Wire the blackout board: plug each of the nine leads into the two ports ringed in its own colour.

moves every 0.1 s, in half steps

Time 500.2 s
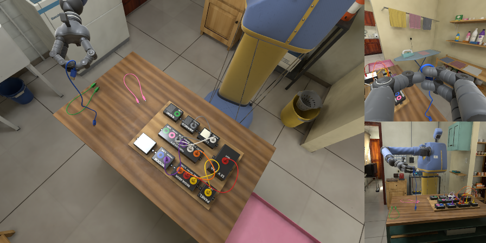C565 R417634358518521404402501481000t500488661i515503659m485502657e456589538

hold
hold
hold
hold
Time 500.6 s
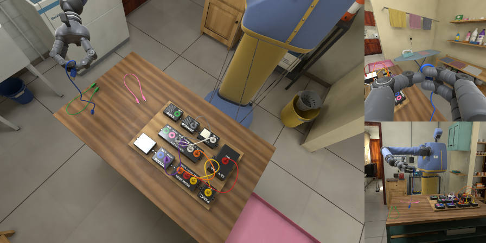C565 R417634358518521404402501481000t500488661i515503659m485502657e456589538

hold
hold
hold
hold
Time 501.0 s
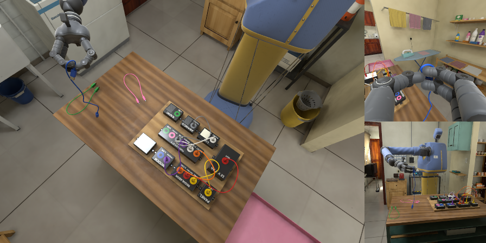C565 R417634358518521404402501481000t500488661i515503659m485502657e456589538

hold
hold
hold
hold
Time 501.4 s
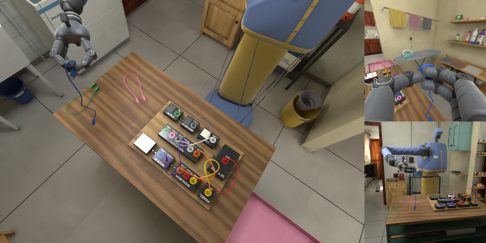C565 R417634358518521404402501481000t500488661i515503659m485502657e456589538

hold
hold
hold
hold
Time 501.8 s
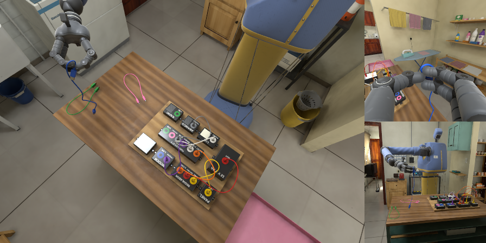C565 R417634358518521404402501481000t500488661i515503659m485502657e456589538

hold
hold
hold
hold
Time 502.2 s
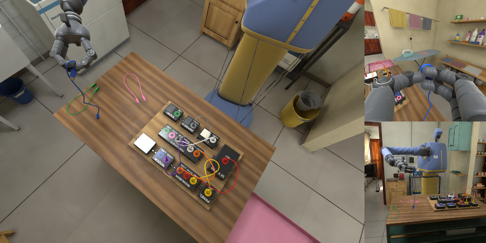C565 R417634358518521404402501481000t500488661i515503659m485502657e456589538

hold
hold
hold
hold
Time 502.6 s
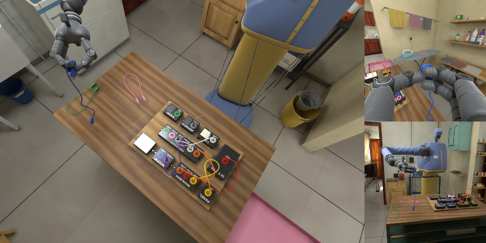C565 R417634358518521404402501481000t500488661i515503659m485502657e456589538

hold
hold
hold
hold
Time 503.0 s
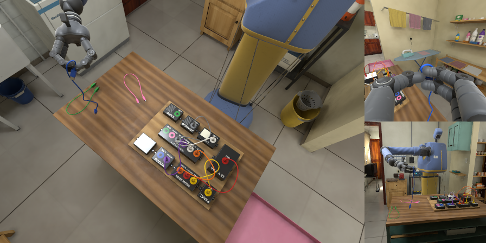C565 R417634358518521404402501481000t500488661i515503659m485502657e456589538

hold
hold
hold
hold
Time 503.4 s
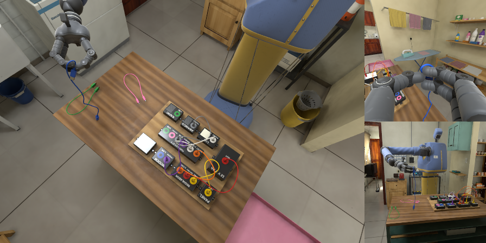C565 R417634358518521404402501481000t500488661i515503659m485502657e456589538

hold
hold
hold
hold
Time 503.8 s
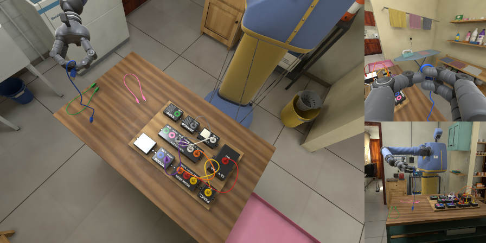C565 R417634358518521404402501481000t500488661i515503659m485502657e456589538

hold
hold
hold
hold
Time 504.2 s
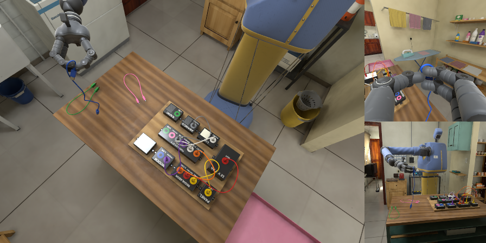C565 R417634358518521404402501481000t500488661i515503659m485502657e456589538

hold
hold
hold
hold
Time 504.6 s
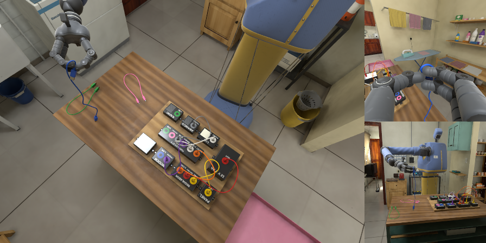C565 R417634358518521404402501481000t500488661i515503659m485502657e456589538

hold
hold
hold
hold
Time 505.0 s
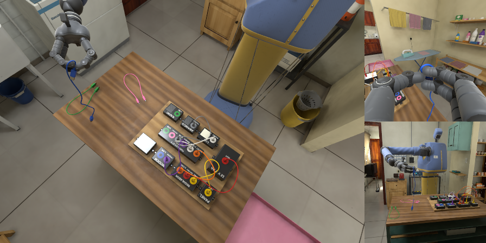C565 R417634358518521404402501481000t500488661i515503659m485502657e456589538

hold
hold
hold
hold
